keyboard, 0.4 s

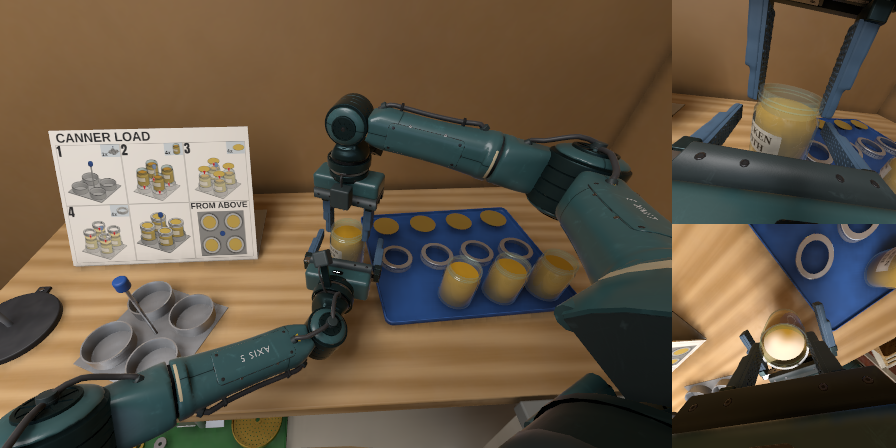R 22 384 437, 1 100 -1, 93 -1 -38, 61. L 28 428 451, 23 0 97, 97 0 -23, 110. Base. Head -27 40. Camera 541, 0 65 76, 100 0 0

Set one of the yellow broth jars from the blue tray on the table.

R> f4 x10 L> x40
